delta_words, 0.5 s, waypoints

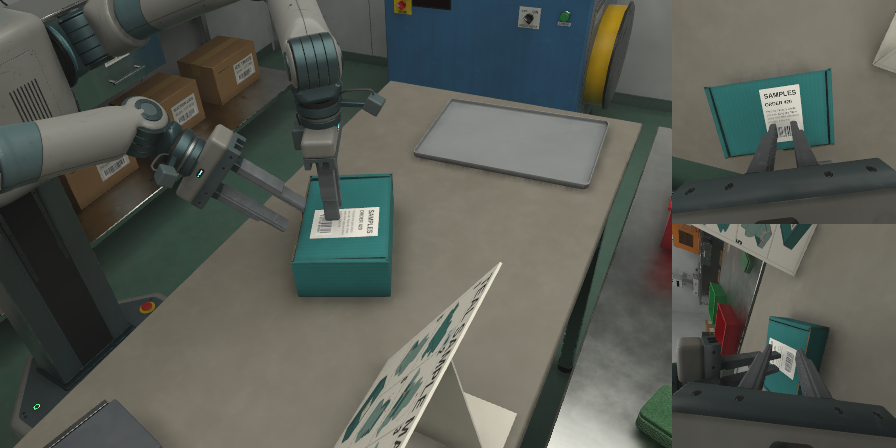R -135 587 749, 76 64 -7, -64 77 6, 44. L -67 616 794, 0 100 0, -9 0 -100, 25. Base. Camera 1580, -6 64 77, 99 10 0

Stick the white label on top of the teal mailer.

R right 15 up 29 near 101 open 16 L left 22 down 30 away 3 tipaway 0 B500500500
